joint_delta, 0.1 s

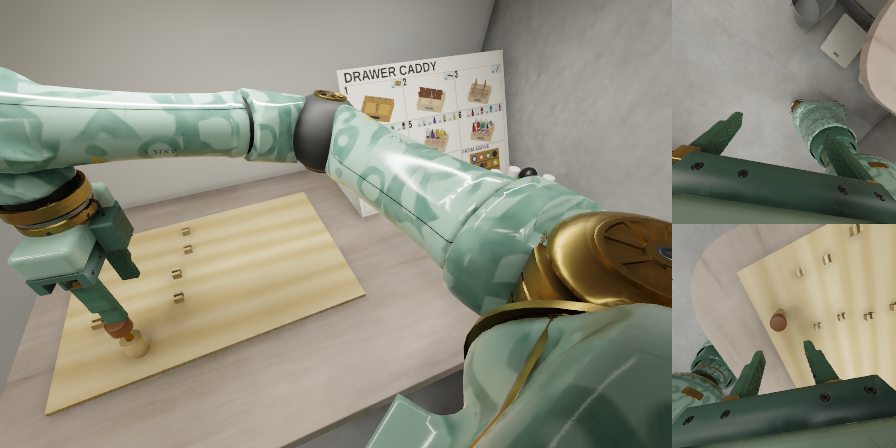R joints 98 23 -75 96 137 -132 68, 505 -83 969, -1 -1 -100, 79 -62 0, 54. L joints 148 75 -122 134 144 -113 83, 363 318 997, 0 1 -100, -18 -98 -1, 110. Torso joints 244. Base. Head -52 42. Camera 159 -65 1285, 46 -58 -67, -78 -62 0

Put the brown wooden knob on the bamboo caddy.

R477456513450456505466500 L499499500500499502500500 B500500500
